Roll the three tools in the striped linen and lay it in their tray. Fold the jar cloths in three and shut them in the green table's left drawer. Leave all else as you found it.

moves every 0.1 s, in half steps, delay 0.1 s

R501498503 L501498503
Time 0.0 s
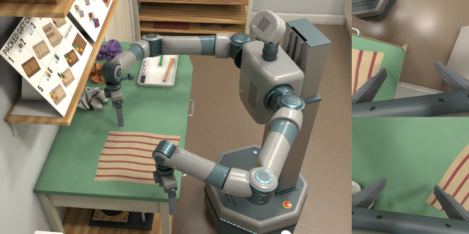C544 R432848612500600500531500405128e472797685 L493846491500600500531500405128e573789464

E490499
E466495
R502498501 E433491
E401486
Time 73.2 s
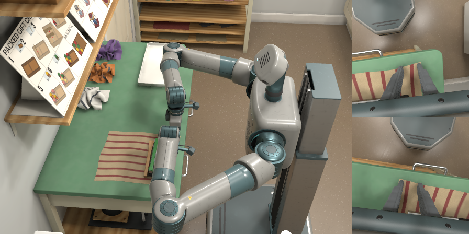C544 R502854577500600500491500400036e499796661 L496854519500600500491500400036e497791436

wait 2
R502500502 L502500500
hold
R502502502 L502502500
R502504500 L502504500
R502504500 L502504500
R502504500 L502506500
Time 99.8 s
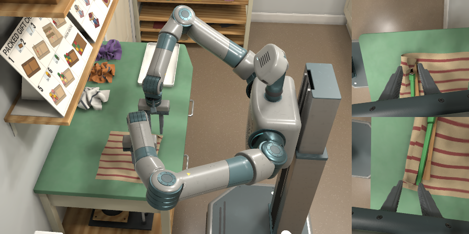C544 R478842579500600500401500510040e510743652 L467841525500600500400500502040e495770445

L512498502500510500500
hold
hold
hold
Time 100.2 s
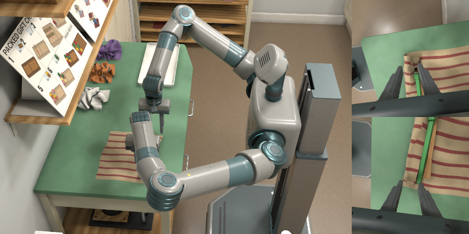C544 R479842580500600500401500510040e510743653 L470841526500600500400500510040e495770445

R502498502500494500496 L502498500500500500508
R502500502500488500500
R502500500498482500500
R502500500500476500500 L500500498
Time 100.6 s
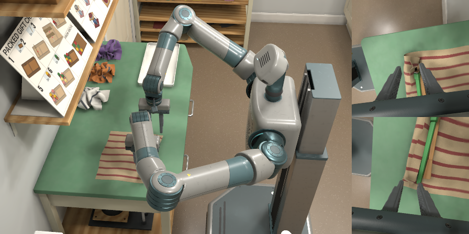C544 R479842580500600500400500506036e510743653 L470841525500600500400500510048e495770445

R502500500500470500500 L498502498
R504500500500464500500 L498502498
R504502498500460500500 L498500498
R504502498500460500500e494512502 L498500498
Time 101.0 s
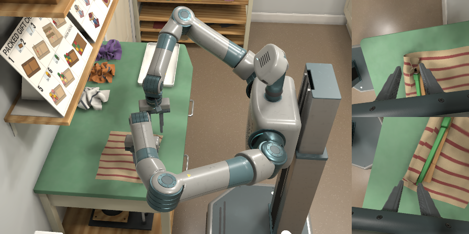C544 R479843580500600500401500486036e509746654 L469841525500600500400500510048e495770445

R504500500500460500500 L498500496
R504500500500460500500 L498502496
R504500500500458500500 L498502496
R502502500500458500500 L498502498
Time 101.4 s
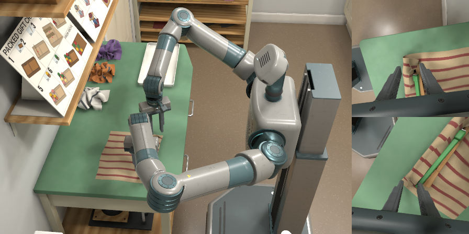C544 R479843580500600500408500461036e508747655 L468842524500600500400500510048e495771444

R502502500500460500500 L496500498
R502500500500460500500 L498500498
R502500498500460500500 L498500498
R504500498500460500500e494512502 L498500498
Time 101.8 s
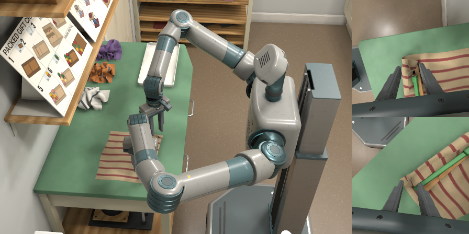C544 R479843580500600500421500439036e507750656 L468842524500600500400500510048e495771444

R504502500500460500500 L498500498
R504500500500460500500 L498500498
R504500500500460500500 L498500498
R502500498500460500500 L498502498
